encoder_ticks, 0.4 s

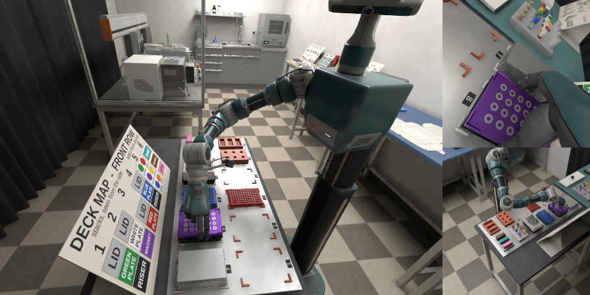R joints 54 28 -70 94 72 -58 -23, 499 63 43, 0 0 -100, 19 98 0, 87, tips 15 -4 124, 24 99 125, 7 96 125, -10 43 57, -22 41 52. Torso joints 784. Base. Camera 595 481 613, -27 -79 -55, -96 29 5
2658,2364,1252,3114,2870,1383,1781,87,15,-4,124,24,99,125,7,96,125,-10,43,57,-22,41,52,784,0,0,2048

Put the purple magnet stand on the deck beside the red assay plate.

2656,2389,1251,3231,2823,1357,1883,72,16,32,124,23,79,127,6,81,124,-10,43,57,-22,42,51,784,0,0,2048
